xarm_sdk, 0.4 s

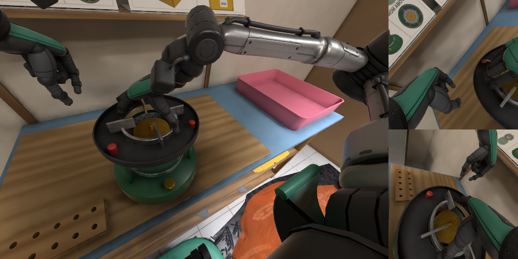R 406 -77 216, 1 2 -100, 69 72 2, 96, tips 17 -24 117, 22 118 117, 4 119 118, -12 116 117, -28 109 99. L 499 58 276, 0 0 -100, -94 34 1, 17, tips 15 -25 124, 15 -69 126, 6 -43 74, -10 -40 66, -21 -39 60. Base. Head -29 37. Camera 142 -39 452, 60 -38 -70, -47 -88 7
right.set_servo_cartesian([405.9, -76.6, 215.9, 178.8, -0.6, 136.0])
right.set_gripper_position(850)
right.move_thumb(16.9, -24.0, 116.6)
right.move_index(21.6, 117.9, 117.0)
right.move_middle(4.1, 119.3, 117.8)
right.move_ring(-12.2, 115.9, 116.8)
right.move_little(-28.4, 109.3, 98.6)
left.set_servo_cartesian([498.9, 57.7, 276.3, 179.7, 0.1, -110.0])
left.set_gripper_position(147)
left.move_thumb(15.3, -24.7, 124.2)
left.move_index(15.1, -69.2, 125.7)
left.move_middle(6.2, -43.3, 73.9)
left.move_ring(-9.7, -39.8, 65.9)
left.move_little(-21.4, -39.4, 59.7)
base.move(0.0, 0.0, 0.0)
head.move(-28.6, 37.2)

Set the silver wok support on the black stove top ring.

right.set_servo_cartesian([405.5, -76.9, 213.7, 178.8, -0.6, 136.0])
right.move_thumb(10.9, -16.0, 119.6)
right.move_index(20.6, 100.0, 123.0)
right.move_middle(6.0, 109.3, 120.8)
right.move_ring(-10.2, 106.9, 119.8)
left.set_servo_cartesian([498.8, 57.7, 276.4, 179.7, 0.1, -110.0])
left.move_thumb(15.4, -23.9, 124.1)
left.move_index(15.2, -68.7, 125.3)
left.move_middle(6.3, -43.5, 74.2)
left.move_little(-21.3, -39.4, 59.8)
base.move(-0.1, -0.2, 0.0)
